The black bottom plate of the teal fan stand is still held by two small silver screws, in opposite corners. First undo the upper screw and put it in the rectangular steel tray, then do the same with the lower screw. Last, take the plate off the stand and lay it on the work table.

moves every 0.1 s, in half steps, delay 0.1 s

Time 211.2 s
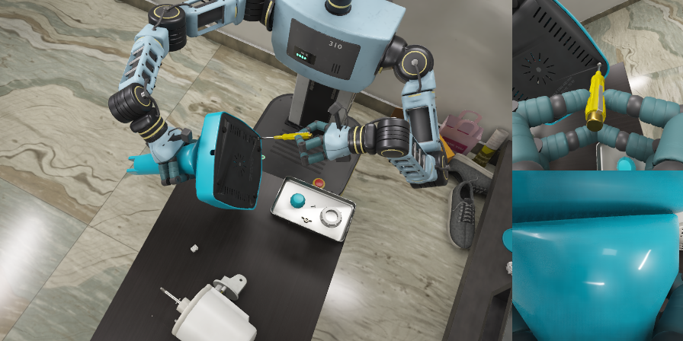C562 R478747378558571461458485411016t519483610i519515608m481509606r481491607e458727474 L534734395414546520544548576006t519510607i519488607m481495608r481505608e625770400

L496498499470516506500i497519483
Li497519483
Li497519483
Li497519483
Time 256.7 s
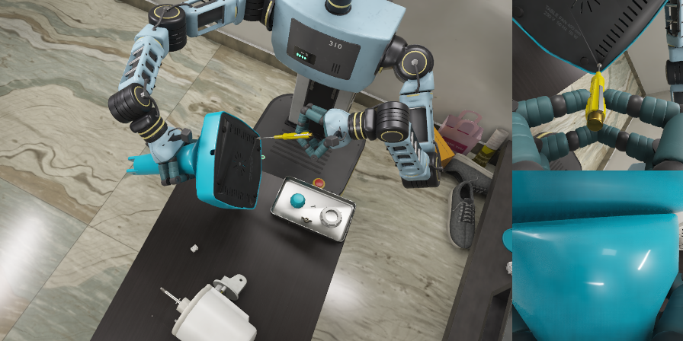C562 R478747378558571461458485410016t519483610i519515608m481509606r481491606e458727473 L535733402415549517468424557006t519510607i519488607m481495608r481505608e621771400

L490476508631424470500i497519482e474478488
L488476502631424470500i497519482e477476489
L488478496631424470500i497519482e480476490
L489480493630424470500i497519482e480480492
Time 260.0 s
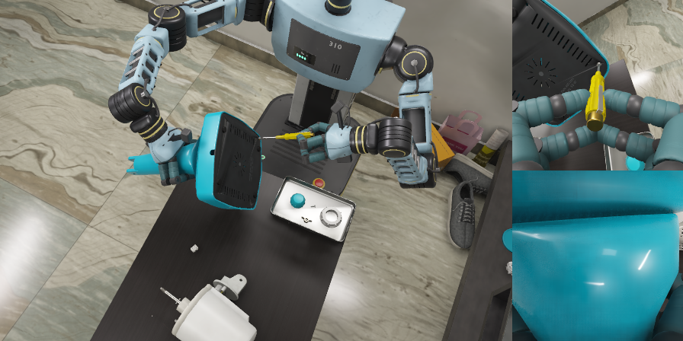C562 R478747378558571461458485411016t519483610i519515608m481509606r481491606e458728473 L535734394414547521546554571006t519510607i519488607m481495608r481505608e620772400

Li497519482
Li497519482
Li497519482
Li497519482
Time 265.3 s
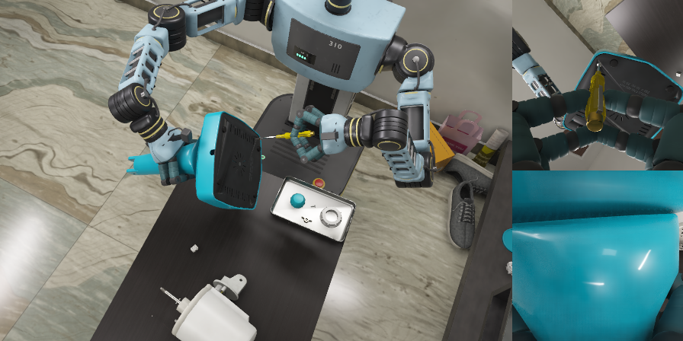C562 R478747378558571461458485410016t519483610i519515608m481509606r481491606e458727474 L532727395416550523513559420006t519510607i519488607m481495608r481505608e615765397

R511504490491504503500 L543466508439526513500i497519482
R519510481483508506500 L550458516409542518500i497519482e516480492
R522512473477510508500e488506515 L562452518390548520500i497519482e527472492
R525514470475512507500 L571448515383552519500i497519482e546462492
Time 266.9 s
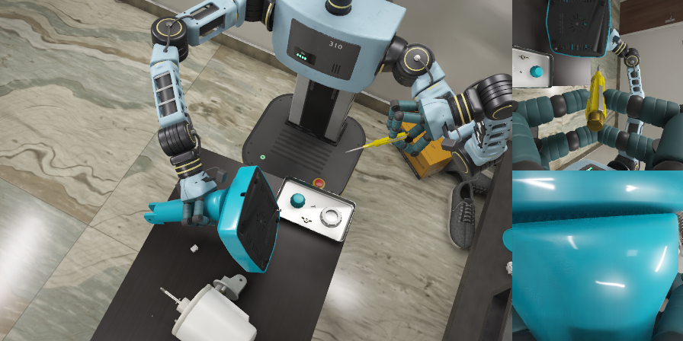C562 R489763353538555425449445434016t519483610i519515608m481509606r481491606e458736471 L578706384414550491450419530006t519510607i519488607m481495608r481505608e649750402

R500530489 L565482455380552486500i497519482e535488521
R499524496 L556484461379552484500i497519482e522490513
R499518503 L547486464381552481500i497519482e525490516
R499512503 L534488475405542483500i497519482e517490511
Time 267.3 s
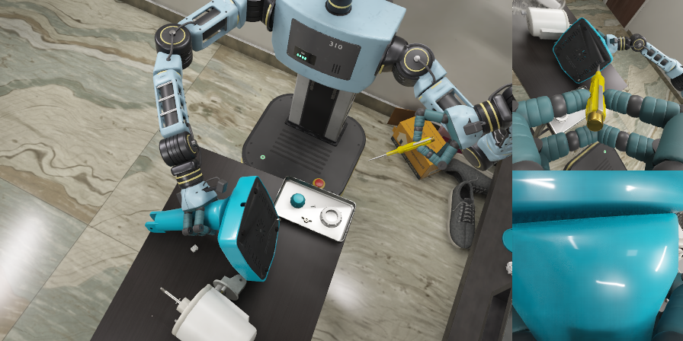C562 R489769350537555425449444434016t519483610i519515608m481509606r481491606e461739468 L589704376414548484463461584006t519510607i519488607m481495608r481504608e655748405

R499504504 Li497519482e514492510
L508496497472512493500i497519482
Li497519482
L499498503497500499500i497519482
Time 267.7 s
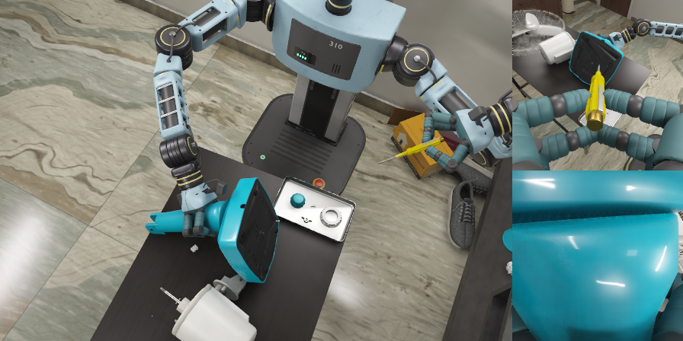C562 R489770350537554425449444434016t519483610i519515608m481509606r481491606e461740468 L592703373414547481475494597006t519510607i519488607m481495608r481505608e657747407

Li497519482
Li497519482
Li497519482
Li497519482
L498498505i497519482
Li497519482
Li497519482
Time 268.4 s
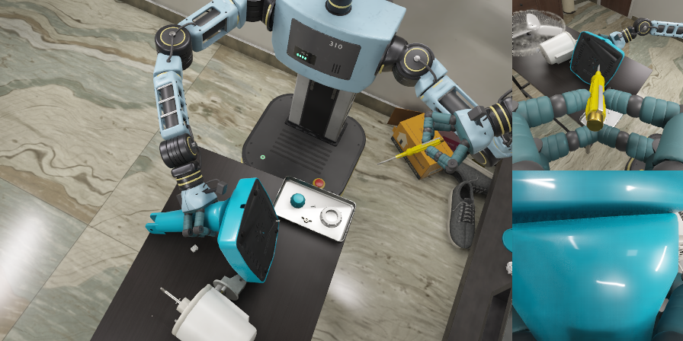C562 R489770350537554425449444434016t519483610i519515608m481509606r481491606e461740468 L592703373414547480475494597006t519510607i519488607m481495608r481505608e657747407

Li497519482
Li497519482
Li497519482
Li497519482
R499498504500500500500t500504498i500488488m500490490r500508492 Li497519482
Rt500501500i500497498m500498498r500502499 Li497519482
R501496504t500498500i500502500m500502500r500498500 L499498504i497519482
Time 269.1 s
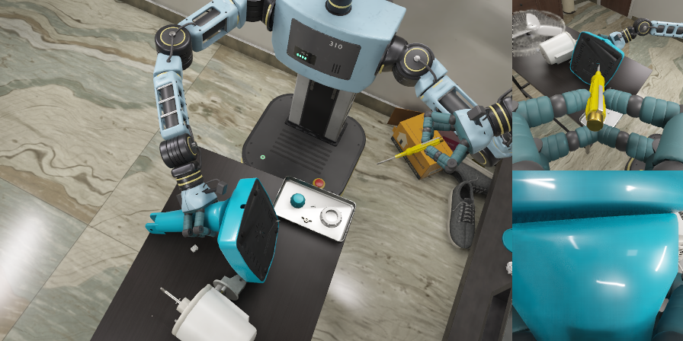C562 R489770350537555425450444434017t519482610i519515608m481509607r481490607e461740468 L592703373414547480475494597006t519510607i519488607m481495608r481505608e657747407

Rt500497499i500503499m500503499r500497499 Lt500487490i497519482
Rt500494499i500506499m500508499r500492499 Li497519482
Rt500483507i500518508m500522507r500478507 Li497519482
R499498503t500471519i500536523m500540522r500460522 Li497519482
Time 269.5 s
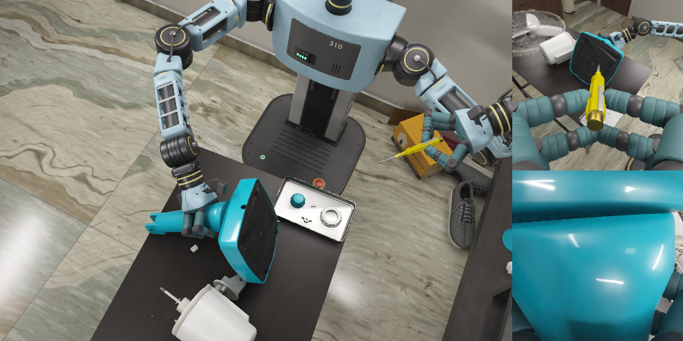C562 R489770350537554425449444434033t519474612i519523610m481519609r481481609e461740468 L592703373414547480475494597006t519510607i519488607m481495608r481505608e657747407

R499500503500500500500t500467519i500528521m500536521r500461521 Li497519482
Rt500484512i500514512m500520514r500479514 Li497519482
Rt500499503i500504503r500495504 Li497519482
Ri500500501m500499502r500503502 Li497519482
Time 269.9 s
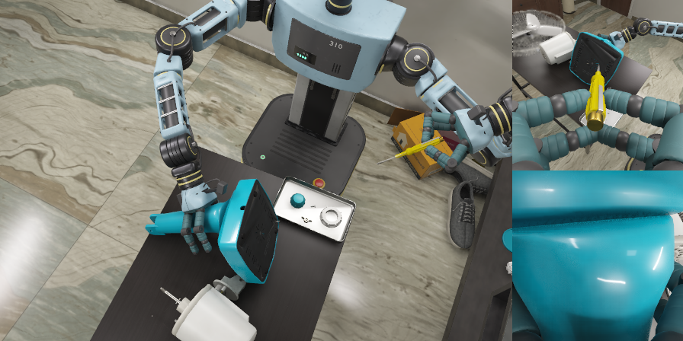C562 R489770350537554425449444434088t519445631i519549630m481551630r481447630e461740468 L592703373414547480475494597006t519510607i519488607m481495608r481505608e657747407

Rt500503500i500492501m500491501r500509501 Li497519482
Rt500503501i500488501m500487501r500512501 Li497519482
Rt500505501i500487500m500487500r500512501 Li497519482
Rt500506500i500490499m500492500r500509500 Li497519482
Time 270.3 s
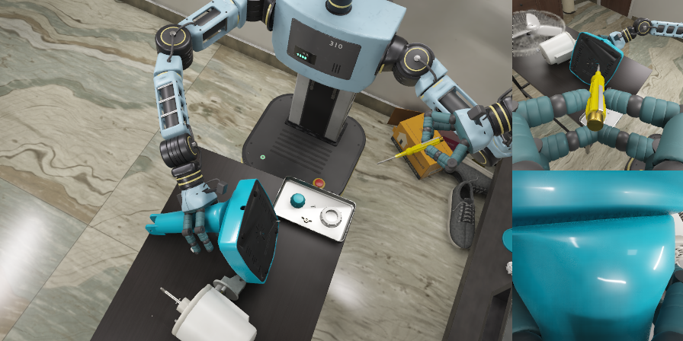C562 R489770350537555425450444434075t519451632i519542632m481542632r481457631e461740468 L592703373414547480475494597006t519510607i519488607m481495608r481505608e657747407

Ri500493498 Li497519482
Ri500497496m500500498r500501500 Li497519482
Ri500500494m500500495r500499497 Li497519482
Ri500502494m500501494r500498496 Li497519482
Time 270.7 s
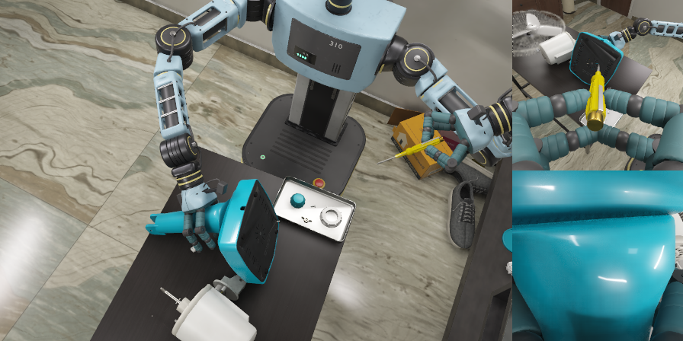C562 R489770350537555425450444434062t519456631i519534629m481537630r481462631e461740468 L592703373414547480475494597006t519510607i519488607m481495608r481505608e657747407

Ri500502495m500499495r500500496 Li497519482
Ri500502496m500500496r500500497 Li497519482
R499500503i500504499m500503499r500497499 Li497519482
Rt500494500i500514508m500514507r500488504 Li497519482
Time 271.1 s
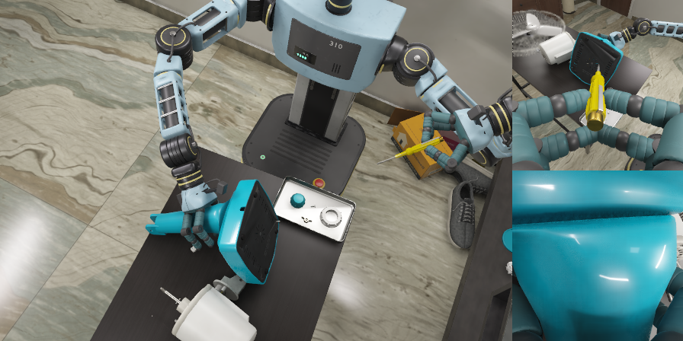C562 R489770350537555425450444434064t519456631i519536623m481537625r481462627e461740468 L592703373414547480475494597006t519510607i519488607m481495608r481505608e657747407

Li497519482
Rm500512506 Li497519482
Rm500507502 Li497519482
Rm500504501 Li497519482
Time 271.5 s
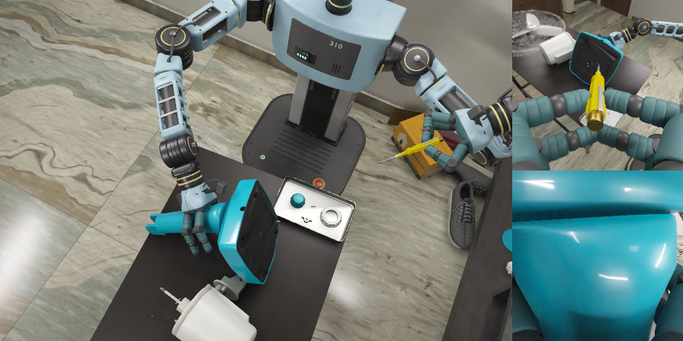C562 R489770350537555425450444434082t519450631i519549631m481552632r481450631e461740468 L592703373414547480475494597006t519510607i519488607m481495608r481505608e657747407

Li497519482
Rm500499500 Li497519482
R493490515 Li497519482
R484478533m500497500 Li497519482
R470458560 Li497519482
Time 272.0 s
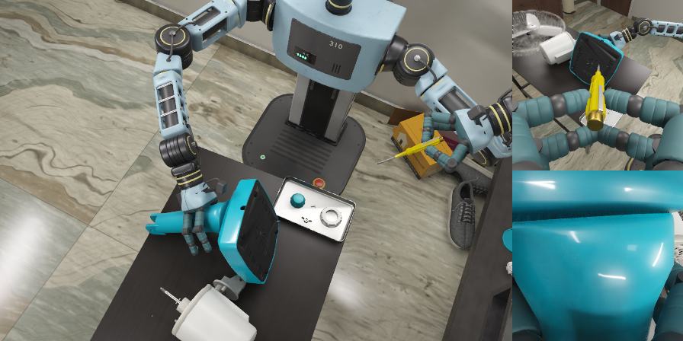C562 R489770351537555425450444434083t519450631i519550631m481553632r481450631e460740468 L592703373414547480475494597006t519510607i519488607m481495608r481505608e657747407

R460440583m500497499 Li497519482
R453428600 Li497519482
R449422606 Li497519482
R459438587 Li497519482
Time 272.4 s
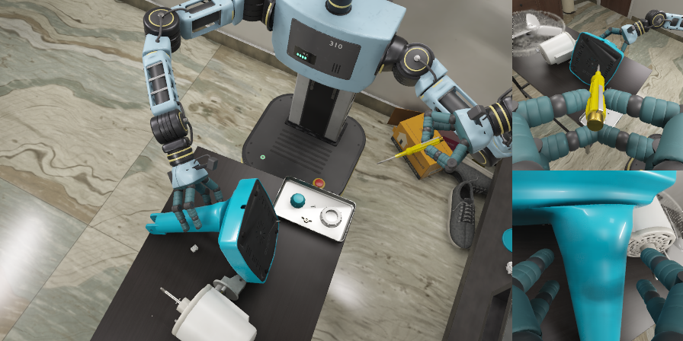C562 R483761363537554424449444435083t519450631i519550631m481550631r481450631e453736479 L592703373414547480475494597006t519510607i519488607m481495608r481505608e657747407

R475462554 Li497519482
Li497519482
Li497519482
Li497519482
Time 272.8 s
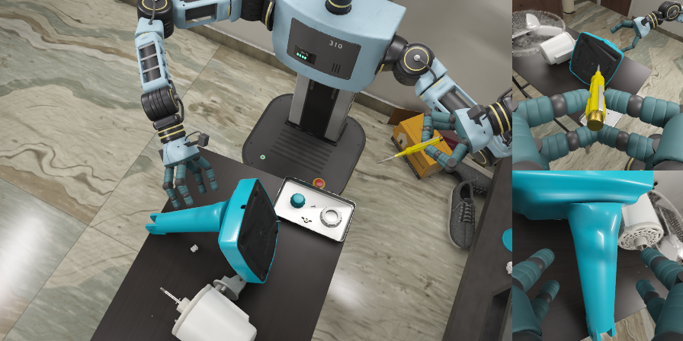C562 R478755371537554425449444435083t519450631i519550631m481550631r481450631e448734488 L592703373414547480475494597006t519510607i519488607m481495608r481505608e657747407

Li497519482
R499498504t500502500i500498500m500498500r500502500 Li497519482
R511496517503500503500t500509494i500489490m500489490r500511490 Li497519482
R526494537506500506500t500511490i500488489m500488489r500511490 Li497519482
R547492560510500511500t500517484i500482483m500482483r500518484 Li497519482
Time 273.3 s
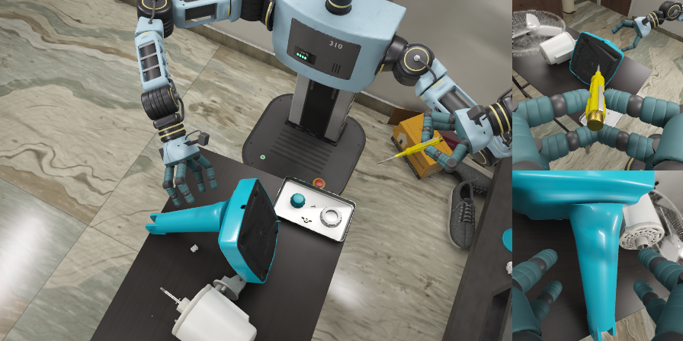C562 R479755373537555425450444434071t519456629i519543628m481544628r481456628e448733489 L591703373414547480475494597006t519510607i519488607m481495608r481505608e657747407

R563488579515500512500t500514485i500486486m500486486r500515486e493460539 Li497519482
R571488591518502515500t500511488i500489489m500489489r500512488 Li497519482
R575488596519502517500t500509493i500491493m500491493r500508492 Li497519482
R584492591521502518500t500509497i500492496m500492496r500508496 Li497519482
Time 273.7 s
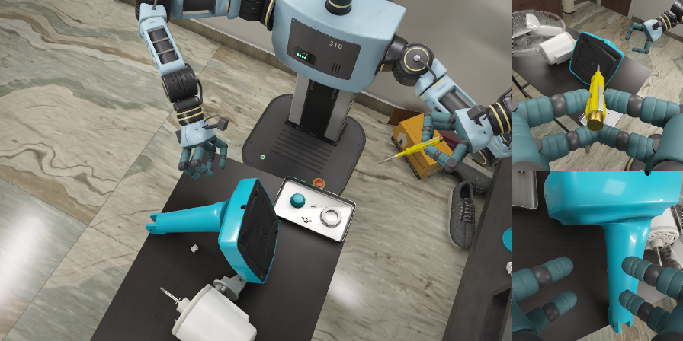C562 R488753385532563429453446430037t519473611i519527612m481527612r481473612e446728495 L592703373414547480475494597006t519510607i519488607m481495608r481505608e657747407

R594494579521500518500t500510499i500491498m500491498r500509498 Li497519482
R606500553524500519500t500506499i500494499m500494499 Li497519482
R615506524524500519500t500505500i500495500m500495500r500506500e547440430 Li497519482
R621510501525502521500t500501499i500499499m500499499r500502499 Li497519482
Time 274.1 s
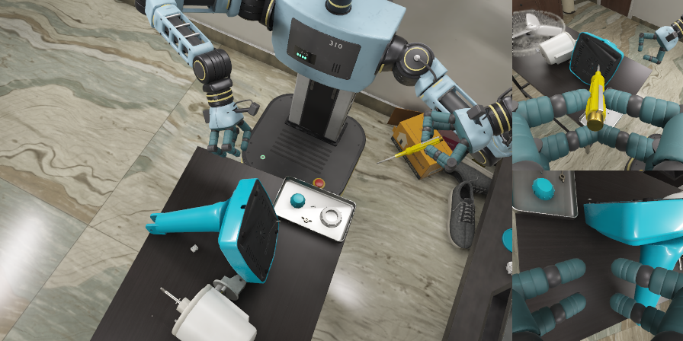C562 R503753396525574437458450425019t519483609i519518609m481518609r481482609e448721496 L591703373414547480475494597006t519510607i519488607m481495608r481505608e657747407

R622514486522502520500t500506497i500492495m500492495r500508495 Li497519482
R620518474522502520500t500501499i500498499m500498499r500502499 Li497519482
R615522461521500518500t500505497i500492496m500492496r500508496 Li497519482
R598530441519500517500t500498502i500501503m500501503r500499503 Li497519482
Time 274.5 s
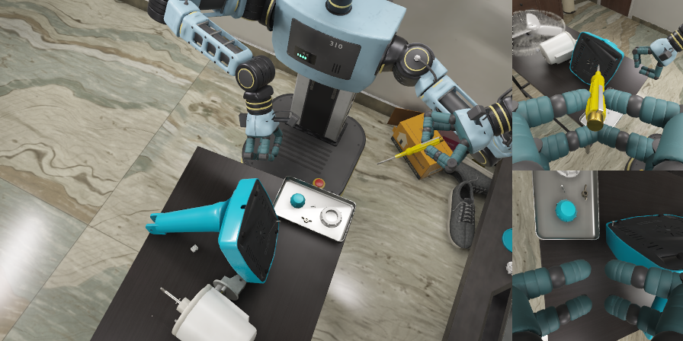C562 R522755393515583447462455419010t519487607i519514607m481514607r481487607e459712480 L592703373414547480475494597006t519510607i519488607m481495608r481505608e657747407

R577538424516500514500r500498502 Li497519482
R554544408512502510500i500503503m500503503 Li497519482
R536550400510502509500 Li497519482
R521552405507500508500 Li497519482
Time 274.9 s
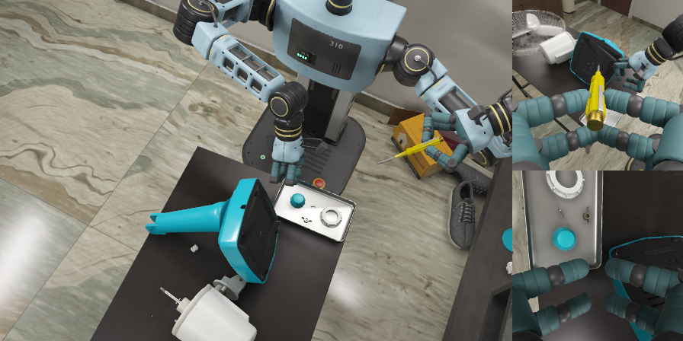C562 R534762381508589456465461415012t519485609i519514609m481514609r481486609e476712464 L592703373414547480474494597006t519510607i519488607m481495608r481505608e657747407

R513556417 Li497519482
R503556437501500504500 Li497519482
R497554456 Li497519482
R494546472 Li497519482
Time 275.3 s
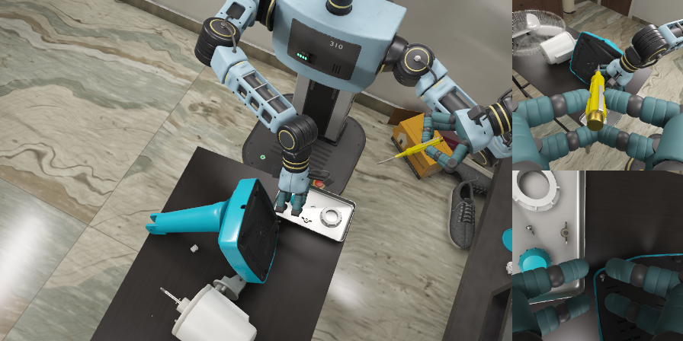C562 R537771368505591459466463413013t519485609i519514609m481514609r481486609e489718454 L592703373414547480474494597006t519510607i519488607m481495608r481505608e657747407

R491540482 Li497519482
R494528489 Li497519482
Li497519482
Li497519482
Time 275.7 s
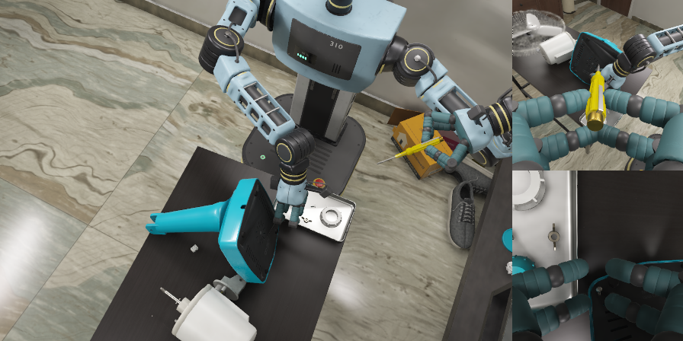C562 R536777365505591459466463414013t519485609i519514609m481514609r481486609e491723452 L592703373414547480475494597006t519510607i519488607m481495608r481505608e657747407

Li497519482
Li497519482
Li497519482
Li497519482
R496506501 Li497519482
R495514498 Li497519482
R494522494 Li497519482
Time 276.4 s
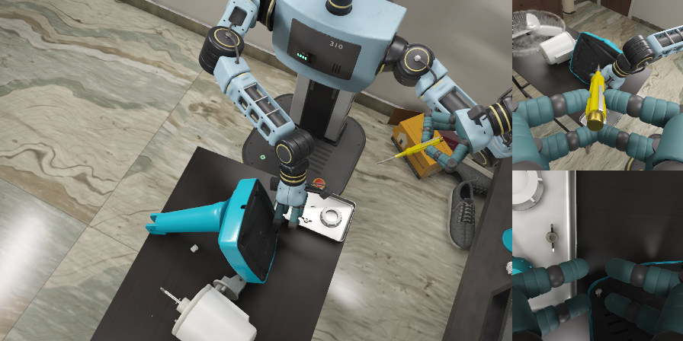C562 R536777365505591459466462414013t519485609i519514609m481514609r481486609e491723452 L592703373414547480475494597006t519510607i519488607m481495608r481505608e657747407

R493524492 Li497519482
R493524492501500497500 Li497519482
R495522493 Li497519482
R497514497 Li497519482
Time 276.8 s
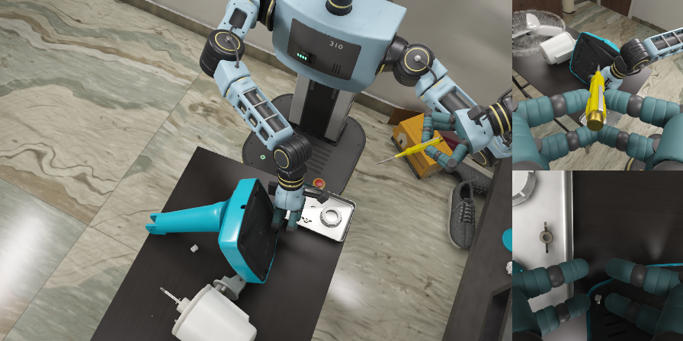C562 R535781363505591459466463414013t519485609i519514609m481514609r481486609e492726451 L592703373414547480475494597006t519510607i519488607m481495608r481505608e657747407

Li497519482
R499502503 Li497519482
Li497519482
Li497519482
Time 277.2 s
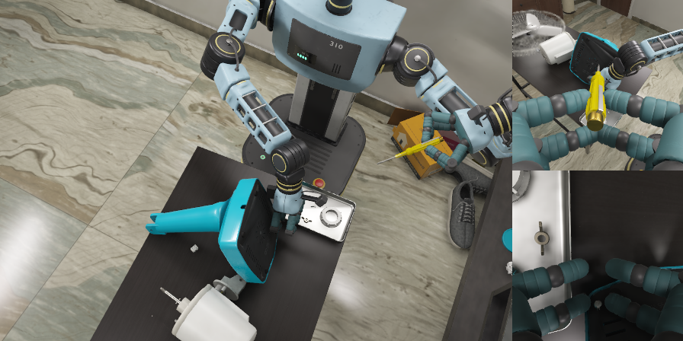C562 R535783362506591459466463413013t519485609i519514609m481514609r481486609e492727451 L592703373414547480475494597006t519510607i519488607m481495608r481505608e657747407

Li497519482
Li497519482
R499498503 Li497519482
R497498503 Li497519482
Li497519482
R497498503 Li497519482
Li497519482
Li497519482
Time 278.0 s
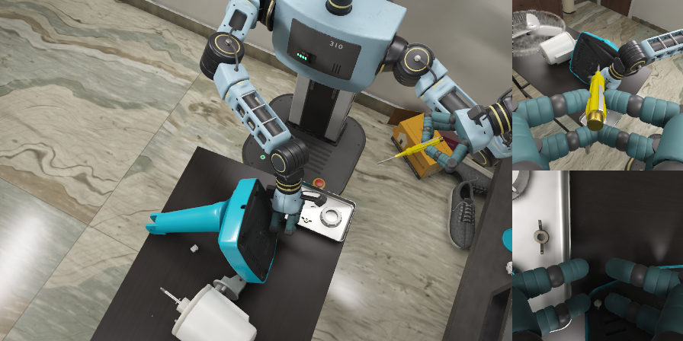C562 R534783363506591459466463413013t519485609i519514609m481514609r481486609e491727451 L592703373414547480475494597006t519510607i519488607m481495608r481505608e657747407

Li497519482
Li497519482
Rt500502500i500498500m500498500r500502500 Li497519482
Rt500501499i500498499m500498499r500501499 Li497519482
Rt500501500i500499500m500499500r500501500 Li497519482
Rt500501499i500498499m500498499r500501499 Li497519482
Rt500501500i500499500m500499500r500500501 Li497519482
Rr500501500 Li497519482
Rt500501499i500498499m500498499r500502499 Li497519482
Rt500500501i500500501m500500501r500500501 Li497519482
Rt500501499i500498499m500498499r500502499 Li497519482
Li497519482
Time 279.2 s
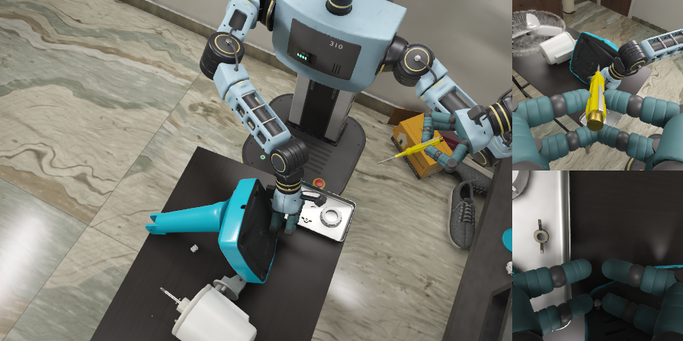C562 R534783363506591459466463413007t519488608i519511608m481511608r481488608e491727451 L592703373414547480475494597006t519510607i519488607m481495608r481505608e657747407

Rt500500501i500499500m500499500r500500501 Li497519482
Rt500501500i500499499m500498499r500501499 Li497519482
Li497519482
Ri500498499r500502499 Li497519482
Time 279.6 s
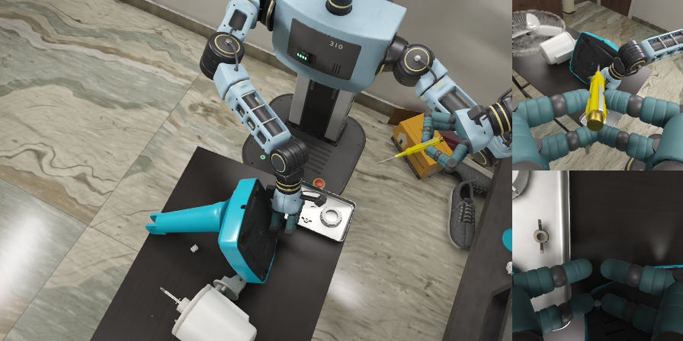C562 R534783362506591459466463413006t519488609i519510608m481511608r481488608e491727451 L592703373414547480475494597006t519510607i519488607m481495608r481505608e657747407

Li497519482
Rt500500501i500501502m500501501r500500502 Li497519482
Ri500502502 Li497519482
Li497519482
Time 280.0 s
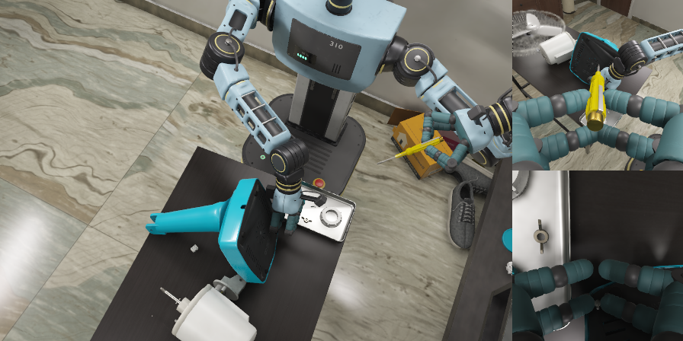C562 R534783362506591459466464413004t519489608i519509608m481510608r481489608e491727451 L592703373414547480475494597006t519510607i519488607m481495608r481505608e657747407

Lt500487489i497519482
Rm500500501 Li497519482
R501498502 Li497519482
R503496501 Li497519482
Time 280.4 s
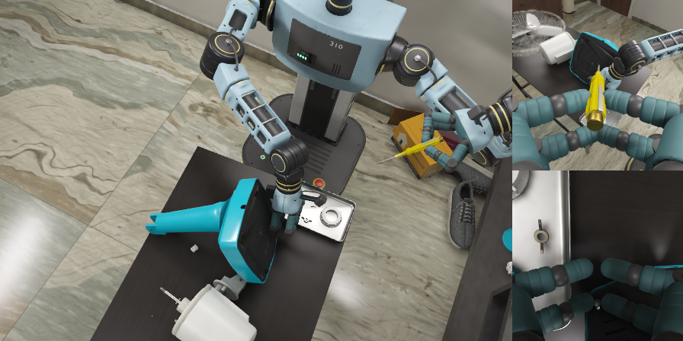C562 R534783363506591459466464413006t519489609i519511609m481511609r481489610e491727451 L592703373414547480475494597006t519510607i519488607m481495608r481505608e657747407

R505494502m500500499r500500499 Li497519482
R507494502 Li497519482
R509494501 Li497519482
R507494502 Li497519482
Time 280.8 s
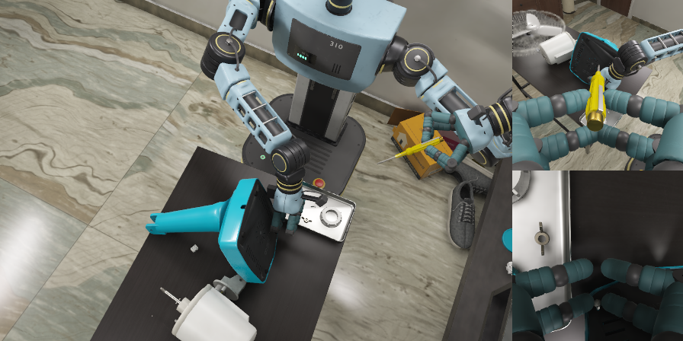C562 R535783362506591459466464413006t519489609i519511609m481511609r481489609e492727451 L592703373414547480475494597006t519510607i519488607m481495608r481505608e657747407

Li497519482
Li497519482
Li497519482
Li497519482
Li497519482
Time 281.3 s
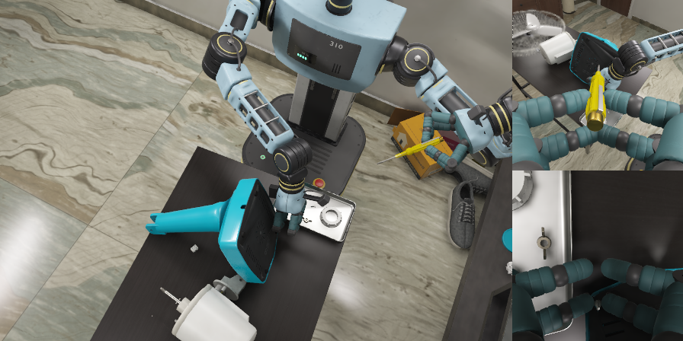C562 R536782362506591459466464413006t519489609i519511609m481511609r481489609e493727450 L592703373414547480475494597006t519510607i519488607m481495608r481505608e657747407

R501498502 Li497519482
R507492502499502498500 Li497519482
R518484502501502496500 Li497519482
R531478508505506485500 Li497519482
R540476516509510473500 Li497519482
R544480522512512464500 Li497519482
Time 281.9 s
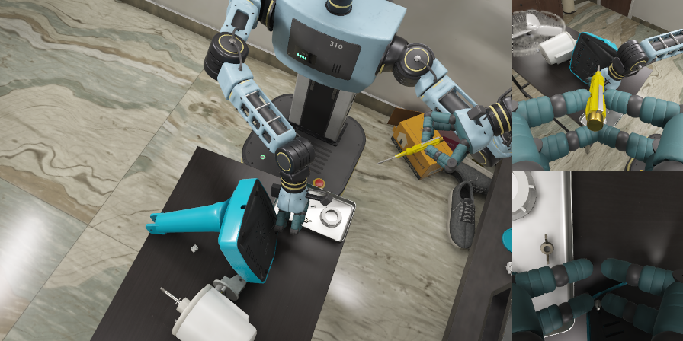C562 R538780362508591460464465414006t519489609i519511609m481511609r481489609e494726450 L592703373414547480475494597006t519510607i519488607m481495608r481505608e657747407

R543486525515514459500 Li497519482
R544494533516514456500 Li497519482
R544502539516514456500e469516507 Li497519482
R542514546515514459500 Li497519482
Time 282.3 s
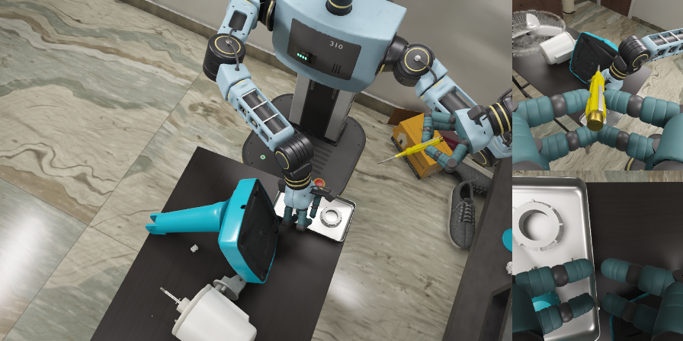C562 R546778366524591466452480415006t519489609i519511609m481511609r481489609e492728450 L592703373414547480475494597006t519510607i519488607m481495608r481505608e657747407

R538528548512512464500 Li497519482
R528538541509508473500 Li497519482
R518542527 Li497519482
R507538514504502492500 Li497519482
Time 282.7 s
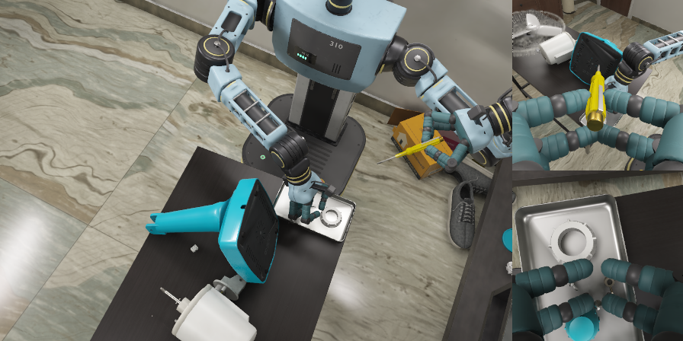C562 R552781373540587470444497417006t519489609i519511609m481511609r481489609e486731452 L592703373414547480475494597006t519510607i519488607m481495608r481505608e657747407

R503532508 Li497519482
R499522504 Li497519482
Li497519482
Li497519482
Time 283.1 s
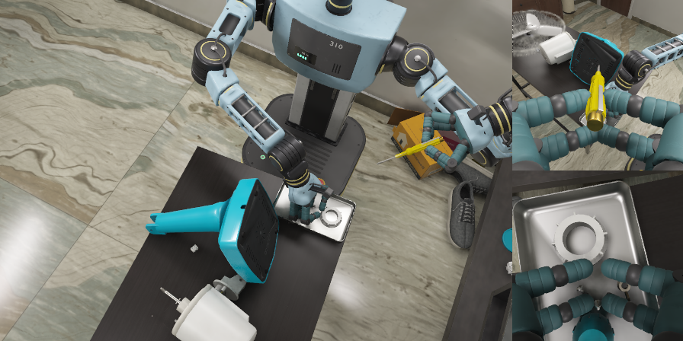C562 R554787374542586471443500418006t519489609i519511609m481511609r481489609e485734452 L592703373414547480475494597006t519510607i519488607m481495608r481505608e657747407

Li497519482
Li497519482
Rr500501500 Li497519482
Rt500496500i500504500m500504500r500497500 Li497519482
Ri500505500m500505501r500495501 Li497519482
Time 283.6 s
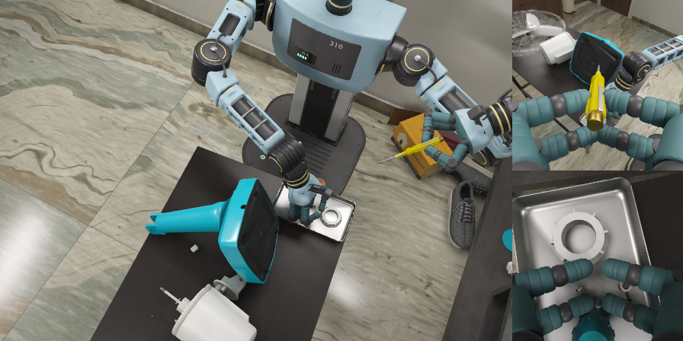C562 R553788374542586471443500418006t519489609i519511609m481511609r481489609e485735452 L592703373414547480475494597006t519510607i519488607m481495608r481505608e657747407

Ri500504500 Li497519482
Rr500495501 Li497519482
Li497519482
Li497519482
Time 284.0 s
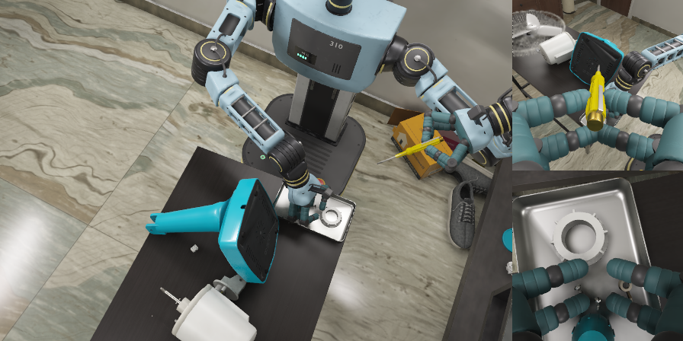C562 R553788374542586471443500418014t519485609i519515609m481515609r481484609e485734452 L592703373414547480475494597006t519510607i519488607m481495608r481505608e657747407

Li497519482
Rm500501500r500499500 Li497519482
Li497519482
Li497519482
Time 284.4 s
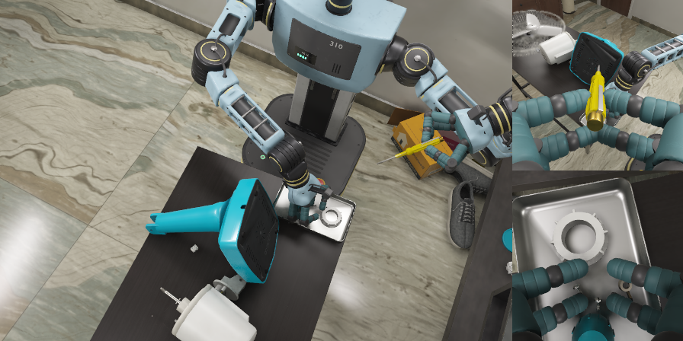C562 R553788374542586471443500418014t519485609i519515609m481516609r481483609e485734452 L592703373414547480475494597006t519510607i519488607m481495608r481505608e657747407

Rr500500501 Li497519482
Rt500496500i500504500m500505501r500497501 Li497519482
R498484505t500487503i500513503m500516503r500486503 Li497519482
R493466511t500476515i500526518m500534518r500467518 Li497519482
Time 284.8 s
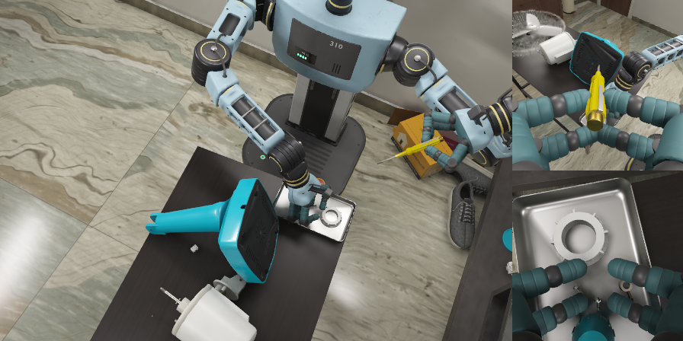C562 R553788374542586471443500418018t519483609i519517609m481518609r481482609e485735452 L592703373414547480475494597006t519510607i519488607m481495608r481505608e657747407

R489442527496500499500t500470522i500528521m500534521r500466521 Li497519482
R485424548494500500500t500478516m500519515r500480515 Li497519482
R478412568490498502500i500513507m500508507r500492507 Li497519482
R466408582486498503500m500500502 Li497519482
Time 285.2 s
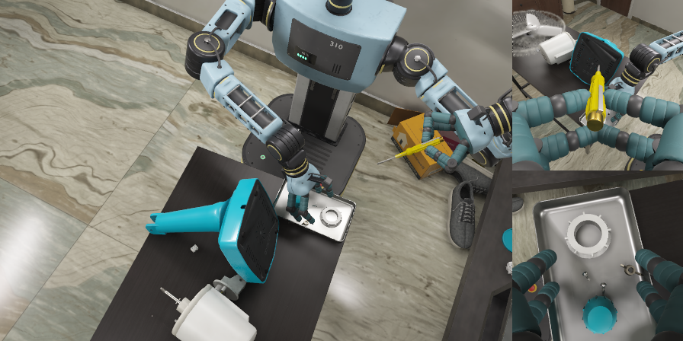C562 R552779378542585469443498418077t519452630i519545630m481550629r481451629e481730454 L592703373414547480475494597006t519510607i519488607m481495608r481505608e657747407

R442414582482498502500m500500501r500500501 Li497519482
R418422574478496504500 Li497519482
R397432563475496502500e407478595 Li497519482
R384440555474496503500e408490605 Li497519482
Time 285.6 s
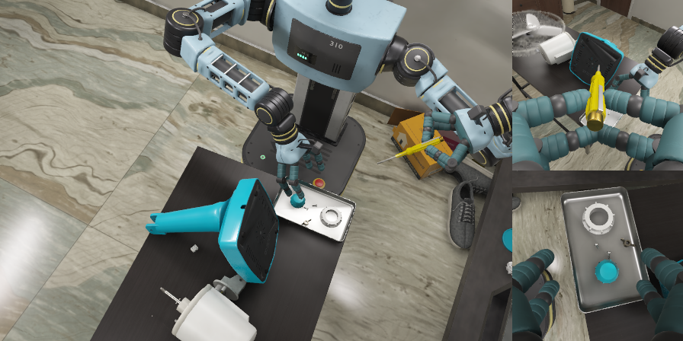C562 R542766390541582460444488418083t519450631i519550631m481550631r481450631e468722465 L592703373414547480475494597006t519510607i519488607m481495608r481505608e657747407

R377446548474496503500e416500609 Li497519482
R374448545474496503500 Li497519482
R371452536472496504500 Li497519482
R368456522472498504500 Li497519482
